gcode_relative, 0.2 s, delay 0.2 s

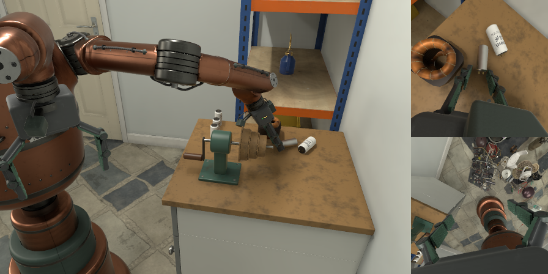R 505 74 1164, 0 0 -100, 0 -100 0, 138. L 377 798 920, 23 44 -87, 92 -38 5, 43. Camera 1043 42 1556, -71 47 -53, 55 83 0

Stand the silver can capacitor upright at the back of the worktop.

T2 G91 G1 X4.9 Y5.7 Z2.0 A-2.1 B1.9 C3.0 S43.2
